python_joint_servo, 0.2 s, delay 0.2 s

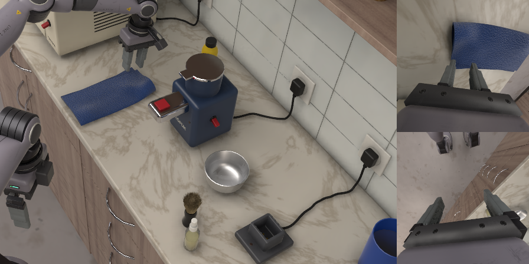R joints 125 8 -88 88 -55 98 -97, 342 7 291, 0 0 -100, 0 100 0, 94. L joints -53 111 24 51 -58 84 -74, 365 657 60, -12 -10 -99, -69 -70 16, 34. Torso joints 356. Camera 694 -586 1277, -6 65 -76, 98 19 9
right.servo_j([2.189, 0.139, -1.528, 1.536, -0.959, 1.708, -1.688])
right.gripper.move(0.094)
left.servo_j([-0.925, 1.937, 0.418, 0.893, -1.017, 1.466, -1.293])
left.gripper.move(0.034)
torso.move(0.356)

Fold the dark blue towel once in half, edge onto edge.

right.servo_j([2.186, 0.140, -1.529, 1.539, -0.960, 1.705, -1.687])
left.servo_j([-0.379, 1.711, 0.367, 1.385, -1.403, 1.654, -1.004])
left.gripper.move(0.038)
torso.move(0.357)
